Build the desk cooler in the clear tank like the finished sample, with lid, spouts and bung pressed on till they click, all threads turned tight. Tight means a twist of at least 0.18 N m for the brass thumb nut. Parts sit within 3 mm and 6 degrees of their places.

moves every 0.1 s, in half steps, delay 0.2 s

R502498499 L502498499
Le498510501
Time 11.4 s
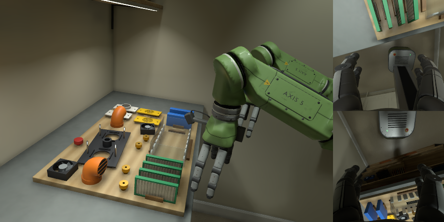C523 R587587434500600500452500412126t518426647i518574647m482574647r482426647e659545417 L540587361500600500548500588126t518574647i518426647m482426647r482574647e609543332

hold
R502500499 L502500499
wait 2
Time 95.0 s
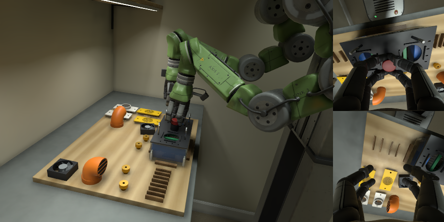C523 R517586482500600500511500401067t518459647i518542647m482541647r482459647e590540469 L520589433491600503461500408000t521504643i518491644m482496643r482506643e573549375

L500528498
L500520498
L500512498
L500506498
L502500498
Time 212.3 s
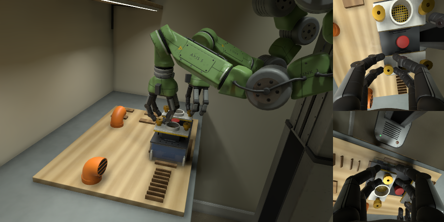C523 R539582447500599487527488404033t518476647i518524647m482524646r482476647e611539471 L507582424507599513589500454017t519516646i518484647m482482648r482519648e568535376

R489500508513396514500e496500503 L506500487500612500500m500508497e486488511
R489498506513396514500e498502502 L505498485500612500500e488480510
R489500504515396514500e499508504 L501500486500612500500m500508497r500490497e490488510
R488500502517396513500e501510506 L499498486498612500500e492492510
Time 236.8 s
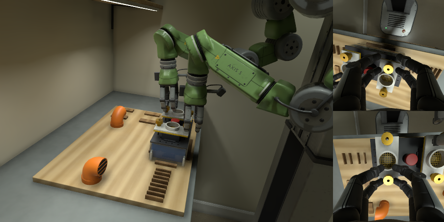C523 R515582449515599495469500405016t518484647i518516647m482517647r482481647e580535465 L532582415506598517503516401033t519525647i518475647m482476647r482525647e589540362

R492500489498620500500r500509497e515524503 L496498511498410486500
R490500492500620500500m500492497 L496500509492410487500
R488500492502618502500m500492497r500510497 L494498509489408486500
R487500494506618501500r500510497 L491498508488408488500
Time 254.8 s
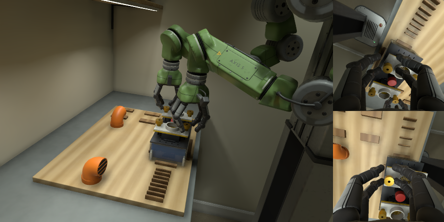C523 R512582455501599512599500488016t518484647i518516647m482519647r482483647e584539465 L529582411501600508405503469033t519525647i518476647m482475647r482525647e589536362

R510498488504614497500m500490497 L509502506503414485500
R508498486500614500500r500507498 L507500507501414486500
R506498487500614500500m500489496r500508497 L506498509501414486500
R506498487500614500500 L506498511501414486500
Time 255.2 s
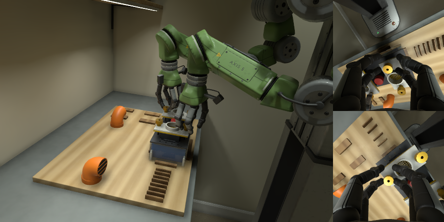C523 R515582453512599510559501419016t518484647i518516647m482518647r482482647e580538464 L531582412505599512442512419033t519525647i518476647m482475647r482525647e590536362

R501498486500614500500r500509497 L504498511503414485500
R498500486498612500500 L502498512503414485500
R496498487498612500500r500510496 L500496512501414486500
R494498487500614500500m500490496r500511496 L498496511501414486500
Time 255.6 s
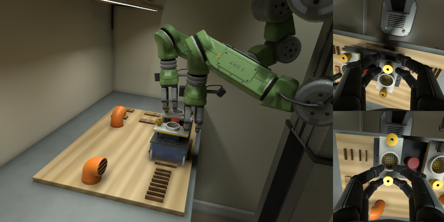C523 R515582449515599498480501402016t518484647i518516647m482517647r482481647e580537464 L532582415507598517502517401033t519525647i518476647m482475647r482525647e590536362

R492498489500614500500r500512496 L496496511499416486500
R490498492500614502500 L494496509496416487500
R489498494502614502500r500513496 L492498510492414487500
R487498494504614501500e521494502 L492500510489412486500e472546515
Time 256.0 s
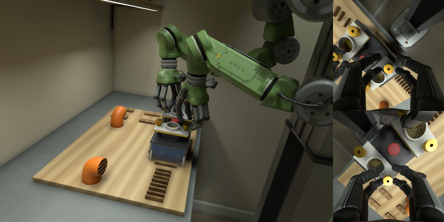C523 R513582447507599487410500457016t518484647i518516647m482516647r482481647e581545465 L531581418505598520567512427033t519525647i518476647m482475647r482525647e590536362

R487498498506614501500m500489496r500514495 L491500508490414488500
R487498498506610501500r500514495 L491502506490420492500
R492498499504570501500 L496504503493448495500
R498498498502528500500r500515495
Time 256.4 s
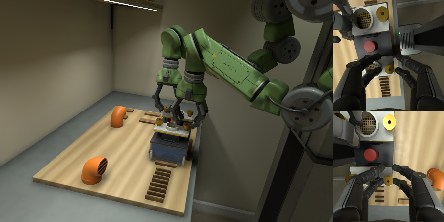C523 R510582447497599489404500526016t518484647i518516647m482517647r482481647e583545465 L529581419503599515596502472033t519525647i518475647m482475647r482525647e586541364

R500498498500506500500 L502498498500496500500
Rr500515495 Le495516505
Rm500488496r500516495
Rr500516494
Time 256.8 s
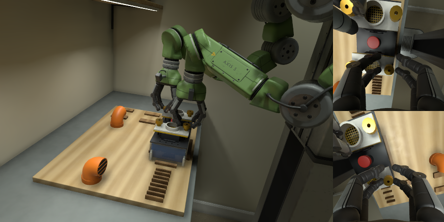C523 R509582447495599491411500546016t518484647i518516647m482517647r482482647e583548465 L528582419502599513599500488033t519525647i518475647m482475647r482525647e585539364

Rt500497500i500503500m500490496r500514495 Lt500497500i500504500r500497500
Rt500492500i500508500m500497497r500507495 L502502500500502500500t500495500i500506500r500495500
Rt500492500i500508500m500499497r500506496 L504502499t500495500i500506500r500495500
Rm500499497r500505496 Lt500495500i500506500r500495500
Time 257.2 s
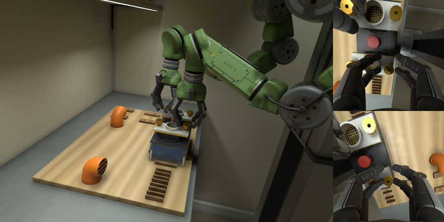C523 R509582447495599491411500546019t518482647i518517647m482517647r482482647e583548465 L528582419502599514599500488030t519523647i518477647m482475647r482523647e585540365

Rm500500498r500504497 Lt500499500i500502499m500503499r500498500
Rm500501499r500503498 L502500500498502500500t500497499i500506498m500508498r500494498
R502496500498492500500m500502500r500502499 L502500500498504500500t500494498i500511496m500514496r500488496
R508492499489454504500m500503501r500501499 L504500499500510500500t500491496i500514494m500519494r500484494e498508500
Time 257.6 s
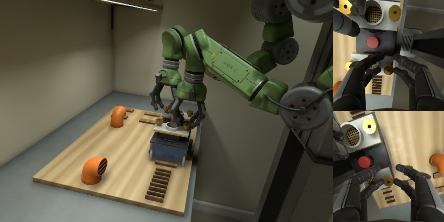C523 R509582446495599491411500546033t518476647i518524647m482519644r482481645e583548465 L529582419502599513599500487019t519518646i518483646m482474647r482520647e585540364

R514490498477412506500m500504502r500500499 L506500499500520500500m500519494e496510503
R516490501473392509500m500504502r500499500 L508500499496544503500r500485494
R517494505476388512500r500498501 L510500498494568503500i500502500
R518500509484388515500r500496502 L514500498496588501500t500499500i500501500
